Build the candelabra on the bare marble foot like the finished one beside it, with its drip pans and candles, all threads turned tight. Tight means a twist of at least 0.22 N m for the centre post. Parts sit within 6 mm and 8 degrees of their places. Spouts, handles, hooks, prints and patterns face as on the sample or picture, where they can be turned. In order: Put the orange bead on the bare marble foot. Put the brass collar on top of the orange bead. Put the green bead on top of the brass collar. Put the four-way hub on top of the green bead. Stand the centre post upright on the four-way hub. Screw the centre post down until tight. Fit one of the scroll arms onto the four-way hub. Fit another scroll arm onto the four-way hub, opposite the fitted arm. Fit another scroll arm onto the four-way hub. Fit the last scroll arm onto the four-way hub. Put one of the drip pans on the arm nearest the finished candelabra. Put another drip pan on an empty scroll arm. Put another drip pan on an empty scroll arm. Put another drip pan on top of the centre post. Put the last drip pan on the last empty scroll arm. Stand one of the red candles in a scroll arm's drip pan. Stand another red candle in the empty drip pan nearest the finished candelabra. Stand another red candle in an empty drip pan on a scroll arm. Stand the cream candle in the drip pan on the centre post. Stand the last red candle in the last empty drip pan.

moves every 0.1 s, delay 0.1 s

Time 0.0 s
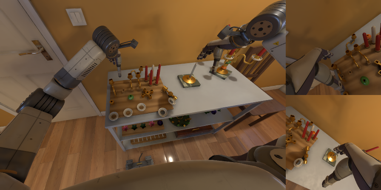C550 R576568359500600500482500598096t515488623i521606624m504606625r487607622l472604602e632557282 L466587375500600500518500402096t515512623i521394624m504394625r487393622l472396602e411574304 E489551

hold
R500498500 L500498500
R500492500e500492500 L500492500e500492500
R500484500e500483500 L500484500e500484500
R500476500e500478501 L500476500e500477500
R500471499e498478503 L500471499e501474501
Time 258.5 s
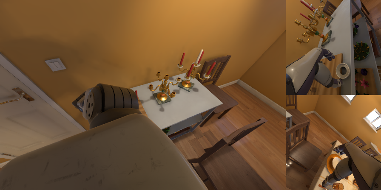C549 R635570194501600502590498543096t515488623i521606624m504606625r487607622l472604602e577559117 L502690326488595528438515423072t515497624i524410625m507410625r490460566l479461559e429604328 E566550

L499522503
L498519502
L499515502501500500500
L499508501
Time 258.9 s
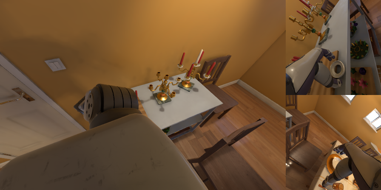C549 R635570194501600502590498543096t515488623i521606624m504606625r487607622l472604602e577559117 L502697327489595528438516423072t515497624i524410625m507410625r490460566l479461559e431607325 E566550

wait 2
L500500500
hold
Lt500495500i500505500m500505500
hold
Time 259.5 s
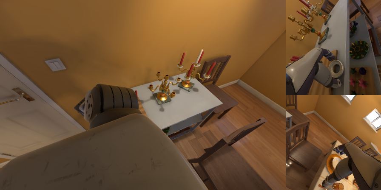C549 R635570194501600502590498543096t515488623i521606624m504606625r487607622l472604602e577559117 L502698327489595529438516423070t515496624i524411625m507411625r490460566l479461559e431607325 E566550

Lt500495500i500505500m500505500
Lt500495500i500505500m500505500
Li500505500m500505500
Lt500496500i500505500m500505500
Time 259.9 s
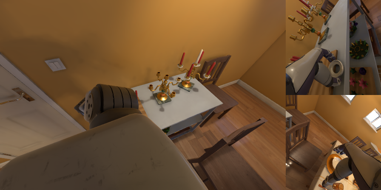C549 R635570194501600502590498543096t515488623i521606624m504606625r487607622l472604602e577559117 L502698327488595529438516423056t515489624i524418625m507418625r490460566l479461559e431607325 E566550

Lt500496500i500505500m500505500
Lt500501500i500505500m500505500
Lt500499500i500501500m500501500
Lt501492500i499502500m500501500r500500499l500500499
Lt501485499i499504500m500503499r500500497l500500497
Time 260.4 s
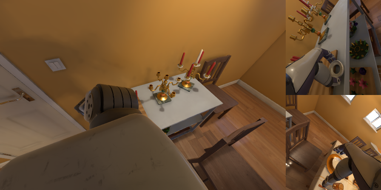C549 R635570194501600502590498543096t515488623i521606624m504606625r487607622l472604602e577559117 L502698327488595529438516423054t515490624i524421625m507421625r490460566l479461559e431607325 E566550

Lt501484498i499506499m500506498
L501492501i500507499r500500497e500496507
L502477502t501485498i500509499m499509498r500500497l501499498
L509464509499501500500l501499498
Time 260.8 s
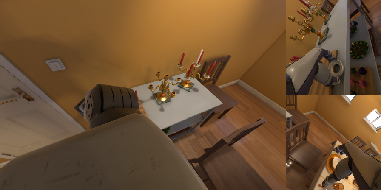C549 R635570194501600502590498543096t515488623i521606624m504606625r487607622l472604602e577559117 L502696328488595529438516423051t515487624i524421625m507421625r490460563l479461556e431606327 E566550

L520458519497501500500i499509499m500508499r500500497l501499498
L529458529496501499500r500500497l500500498
L533459532496501498500e513479535
L534459533496502498500r500499498l500500498
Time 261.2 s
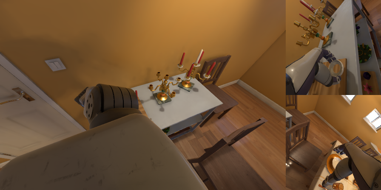C549 R635569194501600502590498543096t515488623i521606624m504606625r487607622l472604602e577559117 L510680335489596525438513423050t515487624i524421625m506422625r490460559l479460554e433598338 E566550

L533459533496502499500
L533458533496502499500
L533458532496501498500r500499499l500499499
L532459531496501498500
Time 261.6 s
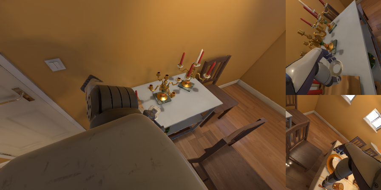C549 R635570194501600502590498543096t515488623i521606624m504606625r487607622l472604602e577559117 L523664348492598520436510424050t515487624i524421625m506422625r490459558l479460552e439589351 E566550

L532459532496501498500e518472526
L533459533496502499500r499499499l500499499
L533459533496502498500
L534462534496501498500
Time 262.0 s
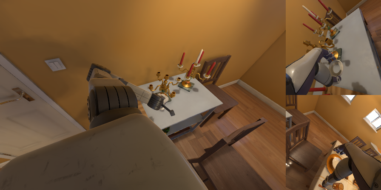C549 R635569194501600502590498543096t515488623i521606624m504606625r487607622l472604602e577559117 L536648360494599515434507425050t515487624i524421625m506422625r490458557l478458551e446578360 E566550

L536468536496501498500
L539478538495502498500
L542488541495502498500
L536502535495502498500
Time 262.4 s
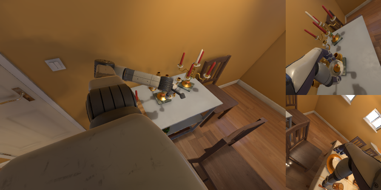C549 R635569194501600502590498543096t515488623i521606624m504606625r487607622l472604602e577559117 L551636374497600509433504426050t515487624i524421625m506422625r490458556l478458551e455581362 E566550

L525514525
L513518513
L504511504
hold
